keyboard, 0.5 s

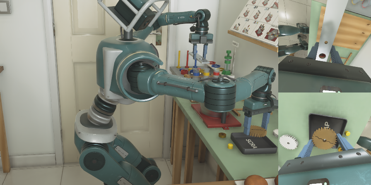R 440 511 1072, 0 100 1, -89 0 -45, 78. L 314 360 1601, 0 100 -1, 99 0 13, 39. Base. Camera 579, 0 33 94, 100 -1 0

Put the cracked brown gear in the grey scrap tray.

R> f5 x10 L> x10
